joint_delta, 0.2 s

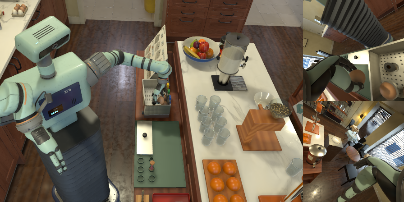R joints 130 70 -82 93 -113 110 -163, 431 -181 736, 0 0 -100, 100 0 0, 81, tips 13 -10 103, 18 89 104, 3 90 105. L joints -40 46 39 95 123 -104 -89, 119 574 195, 23 21 -95, -18 97 17, 36, tips 12 -15 105, 18 -63 105, 3 -64 105. Torso joints 440. Base. Camera 880 -260 1420, -47 47 -74, 66 75 5

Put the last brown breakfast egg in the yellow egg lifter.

L481519535414539467440485t501489498i499507499m500504499 B500500500
